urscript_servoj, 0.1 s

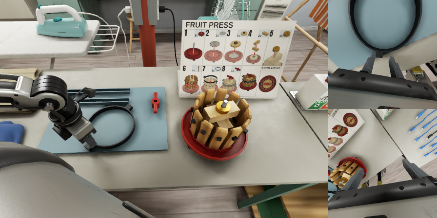R joints 108 35 -104 62 -76 94 -155, 561 -273 301, 0 0 -100, 0 -100 0, 110. L joints 85 100 -121 138 -118 66 32, 216 352 69, 0 0 -100, -19 -98 0, 39. Torso joints 456. Base. Head 26 52. Camera 108 33 522, 56 27 -78, 43 -90 0
servoj([1.8830, 0.6141, -1.8069, 1.0736, -1.3218, 1.6459, -2.7025]) # right
rq_move(0) # right
servoj([1.4840, 1.7434, -2.1086, 2.4048, -2.0516, 1.1519, 0.5660]) # left
rq_move(165) # left
set_torso([0.456])
set_base([0.000, 0.000, 0.0000])
set_head([0.4486, 0.9011])

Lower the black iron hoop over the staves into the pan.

servoj([1.8832, 0.6128, -1.8070, 1.0720, -1.3219, 1.6464, -2.7031]) # right
servoj([1.4985, 1.7817, -2.1429, 2.3998, -2.0672, 1.1389, 0.5918]) # left
set_base([0.000, 0.000, -0.0002])
